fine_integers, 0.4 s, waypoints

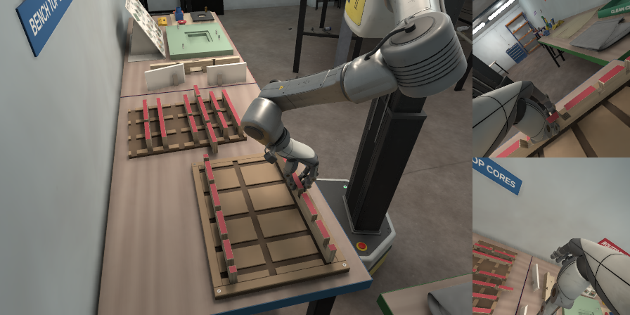R 597 -109 1356, 0 0 -100, 100 0 0, 104, tips 9 -10 133, 25 112 135, 7 113 135, -11 113 131. L 303 493 909, -1 2 -100, 98 22 0, 10, tips 16 -37 134, 26 -63 135, 7 -63 135, -12 -61 131. Base. Camera 428 1145 1526, 5 -78 -63, -100 -6 -1
59661,-10923,135643,-22211,-22214,48,10370,876,-996,13308,2489,11224,13492,651,11267,13535,-1137,11307,13135,30323,49295,90887,-19550,-24409,-132,987,1630,-3680,13392,2565,-6304,13543,656,-6270,13485,-1151,-6115,13121,0,0,0

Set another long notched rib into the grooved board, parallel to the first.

59674,-10930,135639,-22204,-22206,25,10370,877,-993,13308,2491,11221,13493,655,11266,13535,-1140,11305,13136,30514,49120,90694,-19554,-24281,-256,0,1533,-5795,12591,2364,-5124,13118,593,-5709,13207,-1137,-5637,12934,2,9,2
